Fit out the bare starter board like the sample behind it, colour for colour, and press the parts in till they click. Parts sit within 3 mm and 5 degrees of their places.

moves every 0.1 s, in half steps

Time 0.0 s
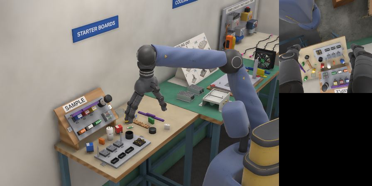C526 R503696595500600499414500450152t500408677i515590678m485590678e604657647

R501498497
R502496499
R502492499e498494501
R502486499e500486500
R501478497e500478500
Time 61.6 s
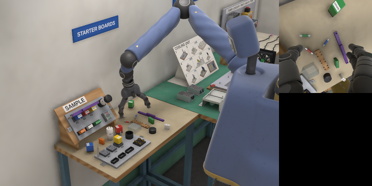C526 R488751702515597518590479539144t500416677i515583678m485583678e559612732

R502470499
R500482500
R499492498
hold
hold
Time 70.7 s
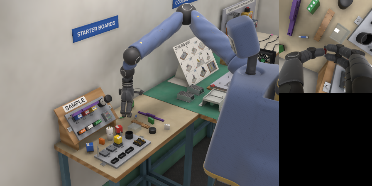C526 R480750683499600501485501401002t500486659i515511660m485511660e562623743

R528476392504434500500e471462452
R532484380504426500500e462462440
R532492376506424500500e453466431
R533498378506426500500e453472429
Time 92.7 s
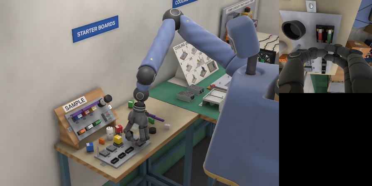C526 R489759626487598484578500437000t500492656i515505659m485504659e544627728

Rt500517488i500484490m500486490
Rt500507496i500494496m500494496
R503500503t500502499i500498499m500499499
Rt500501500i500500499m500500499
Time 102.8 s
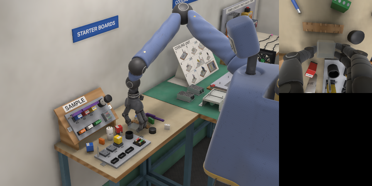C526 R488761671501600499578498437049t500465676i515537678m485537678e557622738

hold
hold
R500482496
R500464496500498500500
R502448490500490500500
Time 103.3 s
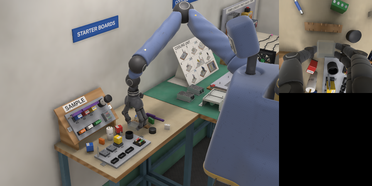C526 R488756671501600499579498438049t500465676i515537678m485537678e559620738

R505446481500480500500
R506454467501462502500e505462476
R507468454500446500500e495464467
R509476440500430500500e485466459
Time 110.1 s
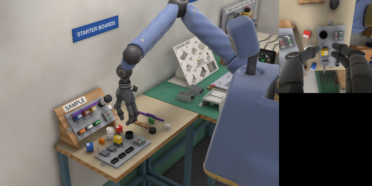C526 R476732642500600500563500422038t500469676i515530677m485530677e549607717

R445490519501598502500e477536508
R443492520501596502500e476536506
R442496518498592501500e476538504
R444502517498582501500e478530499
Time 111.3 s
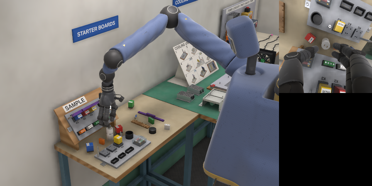C526 R456740650499600499459499409042t500467676i515531678m485532677e539620716

hold
R501500497
R501514497
R501528497
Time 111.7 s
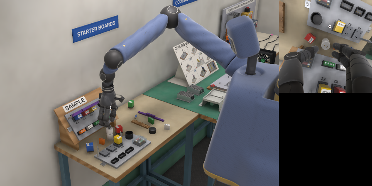C526 R456741650499600499460499409042t500467676i515531678m485532677e539621716

R501544497
R501548497e484532504
R500542496e488526503
R500528496e492518501
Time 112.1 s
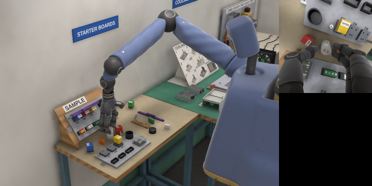C526 R456751650499600499460499409042t500467676i515531678m485532677e536626717

hold
R501502497
hold
Rt500504500i500496500m500496500
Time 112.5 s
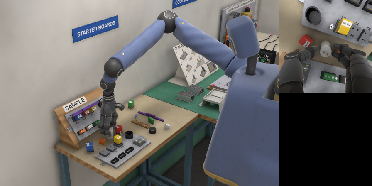C526 R456753649499600499460499408042t500467676i515531678m485532678e536627717

hold
Rt500505500i500496500
Rt500504500i500496500m500496500
Rt500504500i500496500
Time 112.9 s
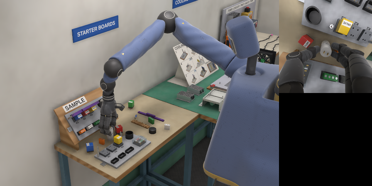C526 R456753649499600499460499408031t500473676i515526678m485527677e536627717

Rt500504500i500496500m500496500
Rt500504500i500496500m500496500
Rt500499500i500496500
Rt500503499i500498500m500499500
Rt500511496i500493498m500494498
Rt500519493i500489496m500489496
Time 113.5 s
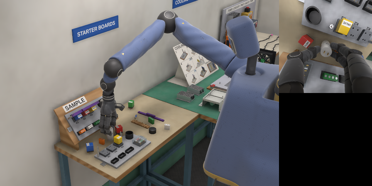C526 R456753649499600499460499409026t500475676i515523678m485524678e536627717

Rt500520493i500486495m500486496
Ri500485495m500486495
hold
Rm500485495
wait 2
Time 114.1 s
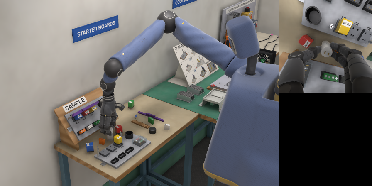C526 R456753649499600499460499408024t500477676i515523678m485524677e536627717

R501478497
R501458497500498500500
R508440499500490500500
R518434497500478500500
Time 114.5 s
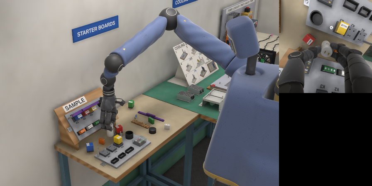C526 R457744650499600499464498407024t500477676i515523678m485524677e538623717

R536440498499458498500e533450506
R553456497499438498500e538450508
R566470498497422499500e543454514
R571480498497414499500e544460516
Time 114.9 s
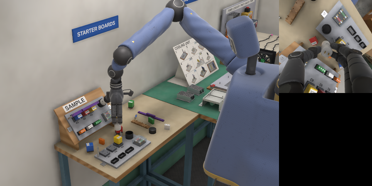C526 R468736650500600497510497401024t500477676i515523678m485524677e546612719

R567486500497418499500e539466514
R560496498499428498500e529476512
R545506498499446498500e517490510
R532518498497462499500e508502509
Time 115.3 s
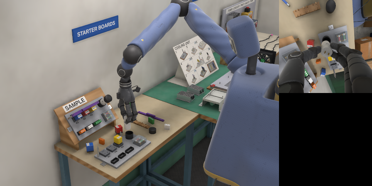C526 R479736650502600497554496416024t500477676i515523678m485524677e553606722

R516526497499480498500
R507526497499492498500
R500516496
hold
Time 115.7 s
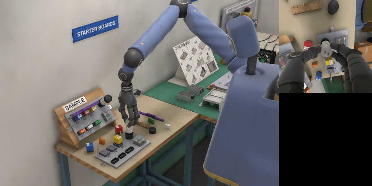C526 R481741650503600496559495420024t500477676i515523678m485524677e552608722

R501498497
hold
hold
R499500498
R499504498501500502500
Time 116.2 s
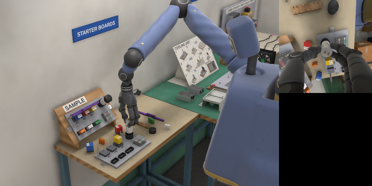C526 R481741650503600496559495419024t500477676i515523678m485524677e552609723

R499508498
R501512497
R501514497
R501516497
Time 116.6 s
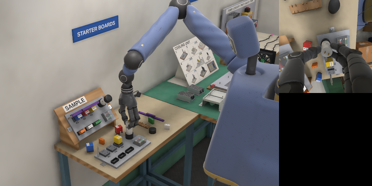C526 R481744650502600496559496419024t500477676i515523678m485524677e551610723

R499518498
R499518498
R501514497
R501510497
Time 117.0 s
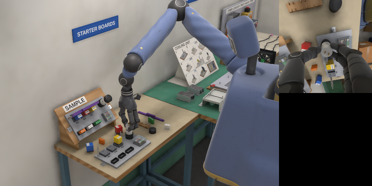C526 R481748650502600496559496419024t500477676i515523678m485524677e550613723

hold
hold
hold
R501500497t500513496i500488496m500489497
Rt500504499i500496499m500496499
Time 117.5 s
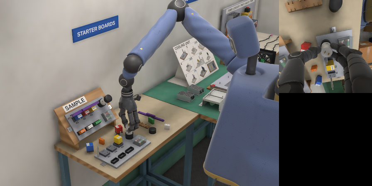C526 R481749650502600496559496419025t500476676i515523678m485524678e549613724

R501498497t500499500i500501500m500501500
Rt500498500i500502500m500502500
Rt500497500i500503500m500503500
Rt500497500i500504500m500504500
hold
Rt500498500m500501500
Rt500498500
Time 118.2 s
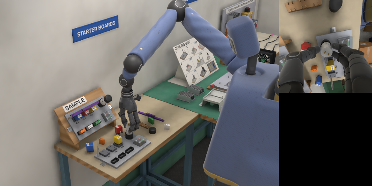C526 R481749650502600496559496419034t500471676i515528678m485529678e549613724

Rt500498500i500501500
hold
Rt500499500
hold
R501494497
R501480497
R498464496500502500500e513482499
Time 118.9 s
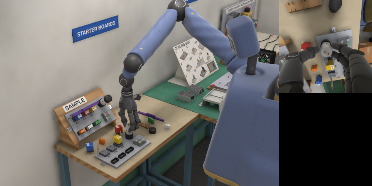C526 R481747650502600496559496419036t500470676i515529678m485529678e550613724

R491458493500510500500e510480493
R479460491500522500500e501488491
R463472485500538500500e484504487
R447484481500554500500e471518482
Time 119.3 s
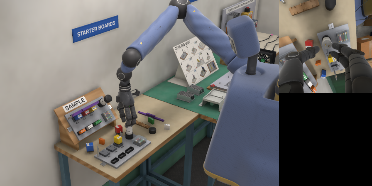C526 R477740649501600496546496411036t500470676i515529678m485529678e550610722

R432496477502570499500
R419500473502580499500
R414506471500586500500
R414510471501588502500t500504500i500495500m500496500e444550465
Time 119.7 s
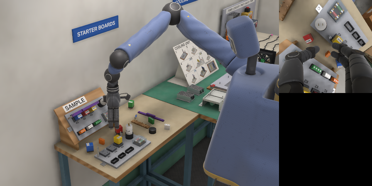C526 R461740644500600496493496400036t500470676i515529678m485529678e540618715

R424516475501578502500t500505500e448546465
R436522477501566502500m500496500e455546471
R455534482499546503500t500504499i500496499m500497499
R472544490501530502500t500501500i500499500m500498500
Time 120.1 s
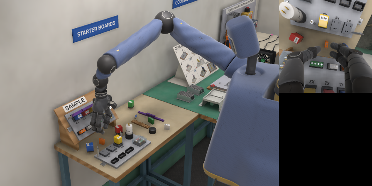C526 R447745640498600496447496415027t500475676i515524678m485524678e531627709

R487542495501514502500t500505499i500495499m500496500
R497532497t500499501i500500501m500500501
R501516497i500501500
R502504499
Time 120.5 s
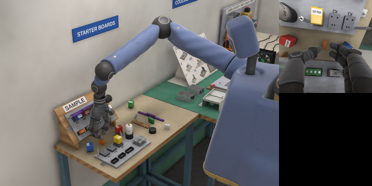C526 R445752639498600497442496419024t500476677i515522678m485523678e528632709

Rt500499500
R501498497
hold
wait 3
R501516497500502500500
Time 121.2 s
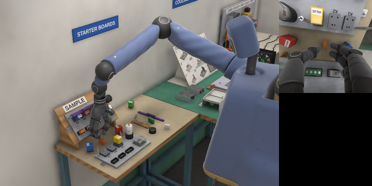C526 R445753639497600497442496418026t500475677i515524678m485523678e528632709

R501532497
R501540497e488526498
R501532497
R501516497
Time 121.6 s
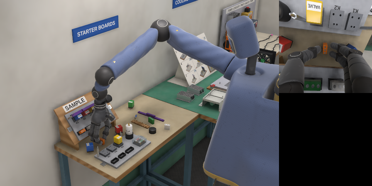C526 R445760639498600497442496419026t500475677i515524678m485523678e527636709

hold
hold
Rt500505500i500495500m500495500
hold
Rt500505500m500494500
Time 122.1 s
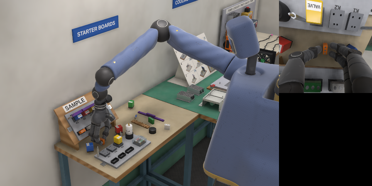C526 R445760639497600497442496419019t500478677i515521678m485520678e527637709

Rt500505500i500495500m500494500
Rt500505500i500495500m500494500
Rt500505500m500494500
Rt500501500i500499500m500499500
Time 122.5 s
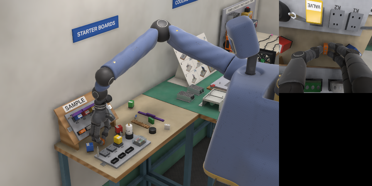C526 R445760639497600497442496419011t500482677i515517678m485515679e527637709

Rt500514494i500490496m500489495
Rt500527486i500480491m500479490
Rt500536478i500472486m500471485
hold
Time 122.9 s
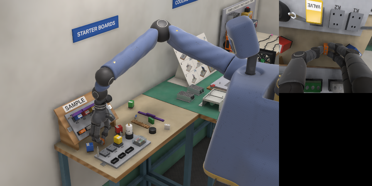C526 R445760639497600497442496419007t500485676i515515677m485514678e527637709

R501498497i500472486m500471485
Rt500534480
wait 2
R501480497
R502462495
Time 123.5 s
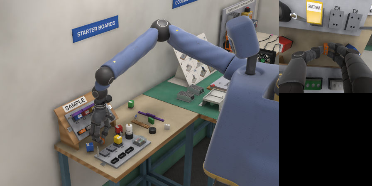C526 R445758639497600496442496419007t500485675i515515677m485514678e527636709

R504444490500492500500
R509440481502482499500
R515448463502464499500e505454472
R523460447502448499500
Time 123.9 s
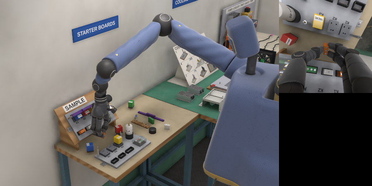C526 R448747634498600497457496410007t500485675i515515677m485514678e529628707

R531472430502432499500
R536480420500420500500e494462450
R539486412499410498500e493462442
R540490409499406498500e491464437
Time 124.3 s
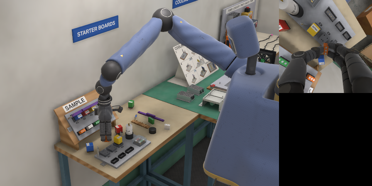C526 R455744618500600497515497401007t500485675i515515677m485514678e528619696

R539494412497410499500e491468439
R537498417497416499500
R533506430497426499500
R527512441497438499500
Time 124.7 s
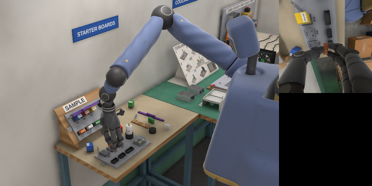C526 R462744602503600497567495425007t500485675i515515677m485514678e527612683

R520524459497456499500
R514534472498472501500
R507536486498486501500e487518490
R504528494
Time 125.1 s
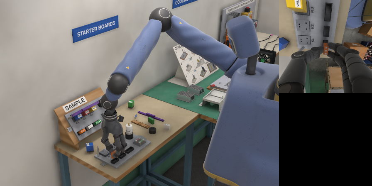C526 R465751597504600496579495439007t500485675i515515677m485514678e524614678

R502516499
R502504499t500533481
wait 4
R502498499
R503498501
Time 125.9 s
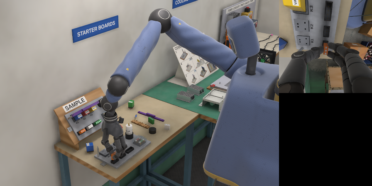C526 R465753597504600496579494439007t500485675i515515677m485514678e524615678

hold
hold
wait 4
R499502498497500497500
R499506498496500495500
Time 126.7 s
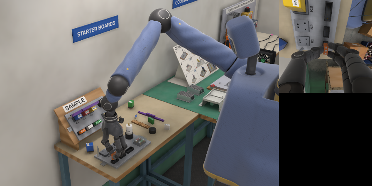C526 R465753597504600495579493439007t500485675i515515677m485514678e524616679

R499508498
R501508497497500499500
R501508497
R502506499500500500500
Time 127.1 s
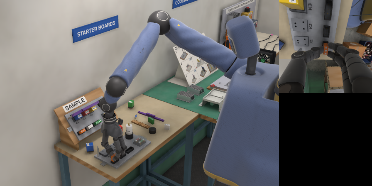C526 R465755597506600493579491439007t500485675i515515677m485514678e523618680

R502502499
hold
hold
R502504499
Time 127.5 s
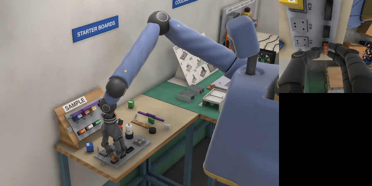C526 R465756597506600493579491439007t500485675i515515677m485514678e523618680

R502510499
R502514499
R501512497
R501514497
